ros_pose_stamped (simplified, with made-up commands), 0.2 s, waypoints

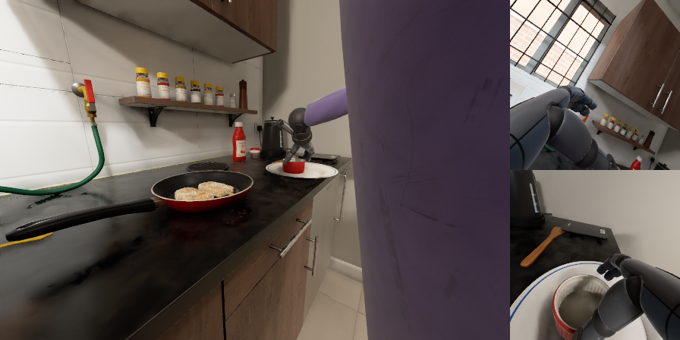R 509 -737 54, 43 -15 -89, -32 -95 1, 83, tips 17 -19 100, 26 103 100, 7 103 100. L 399 -35 407, 30 -94 -13, -90 -24 -35, 83, tips 17 11 104, 26 -92 107, 7 -92 107. Camera 228 -77 183, 57 -79 -23, -81 -59 0
right_pose: {position: {x: 0.5094, y: -0.7367, z: 0.0541}, orientation: {x: 0.960, y: -0.155, z: 0.229, w: 0.040}}
right_gripper: {position: 0.0826}
right_thumb: {thumb_x: 0.0171, thumb_y: -0.0186, thumb_z: 0.1004}
right_index: {index_x: 0.0263, index_y: 0.1027, index_z: 0.0998}
right_middle: {middle_x: 0.0072, middle_y: 0.1027, middle_z: 0.0998}
left_pose: {position: {x: 0.3991, y: -0.0349, z: 0.4073}, orientation: {x: 0.517, y: -0.546, z: 0.593, w: 0.286}}
left_gripper: {position: 0.0826}
left_thumb: {thumb_x: 0.0167, thumb_y: 0.0108, thumb_z: 0.1042}
left_index: {index_x: 0.0263, index_y: -0.0917, index_z: 0.1066}
left_middle: {middle_x: 0.0072, middle_y: -0.0917, middle_z: 0.1066}

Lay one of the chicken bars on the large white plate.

right_pose: {position: {x: 0.4998, y: -0.7332, z: 0.0740}, orientation: {x: 0.960, y: -0.159, z: 0.228, w: 0.040}}
right_thumb: {thumb_x: 0.0171, thumb_y: -0.0256, thumb_z: 0.0954}
right_index: {index_x: 0.0263, index_y: 0.1060, index_z: 0.0981}
right_middle: {middle_x: 0.0072, middle_y: 0.1053, middle_z: 0.0981}
left_pose: {position: {x: 0.3984, y: -0.0345, z: 0.4077}, orientation: {x: 0.517, y: -0.546, z: 0.594, w: 0.286}}
